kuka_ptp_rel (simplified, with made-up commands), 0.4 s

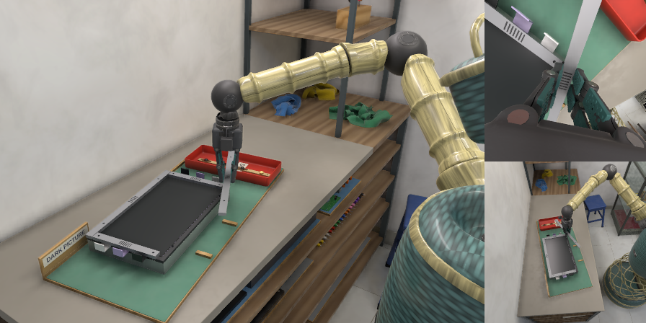R joints 131 39 51 101 -61 -75 104, 743 -200 107, 0 0 -100, -83 -56 0, 19. Torso joints 432. Camera 29 712 741, 52 -72 -46, -80 -59 1

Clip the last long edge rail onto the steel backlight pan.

PTP_REL {A1 0.33, A2 -8.17, A3 1.15, A4 0.76, A5 3.75, A6 3.25, A7 18.48}
GRIP(0.0)
SET_torso({t1 1.0})
